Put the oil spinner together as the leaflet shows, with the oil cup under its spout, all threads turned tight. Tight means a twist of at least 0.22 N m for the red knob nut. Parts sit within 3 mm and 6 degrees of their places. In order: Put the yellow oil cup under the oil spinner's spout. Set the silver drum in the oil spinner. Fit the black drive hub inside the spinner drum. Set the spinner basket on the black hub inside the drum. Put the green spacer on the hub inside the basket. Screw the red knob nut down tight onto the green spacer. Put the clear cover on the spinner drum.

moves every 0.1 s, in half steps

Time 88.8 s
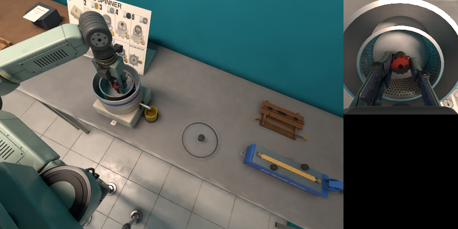C565 R457637344500600500405500531034e381595299

R502500500500616500500e500500500
R502500500500618500500e502492498
R502498500500620500500e502496500
R502498500500618500500e500498500
R500498500500616500500e500504502
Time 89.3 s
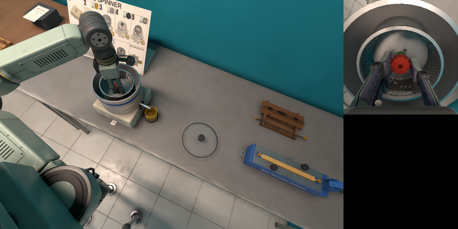C565 R457637344500600500490500599034e381595298

R500498500500616500500e500500500
R500498500500616500500e500504502
R500498500500616500500e500498500
R500498500500614500500e502502502
R500498500500616500500e500492496
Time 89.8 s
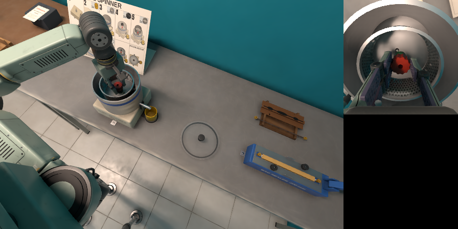C565 R457637344500600500580500559034e381596299

R500498500500616500500e500504502
R500498500500618500500e500494498
R500498500500616500500e502504504
R500498500500614500500e502496500
R500498500500608500500e500504502
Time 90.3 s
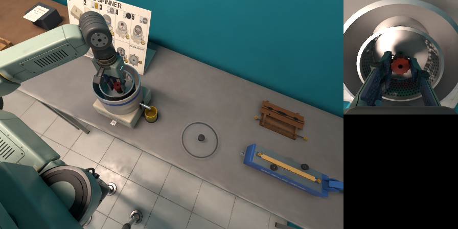C565 R457637344500600500592500461034e381596299

R500498500500572500500
hold
hold
hold
R500498502500500500511
hold
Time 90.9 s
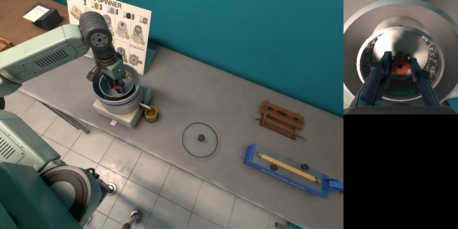C565 R457637344500600500581500442035e381597299

hold
hold
hold
hold
R500500498500476500500
